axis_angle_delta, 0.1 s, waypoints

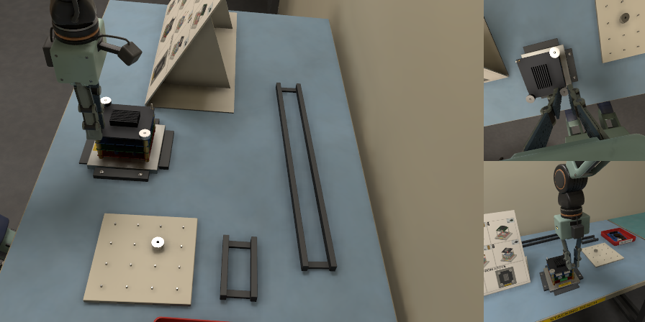R 376 103 97, 0 0 -100, 3 -100 0, 17. Base. Camera 585 -499 675, 6 68 -73, 100 1 9

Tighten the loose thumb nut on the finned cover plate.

position: 0.0 0.0 0.1; rotation: 0.00 0.00 -1.00 39.3; gripper: 1.0
base: 0.0 0.0 0.0
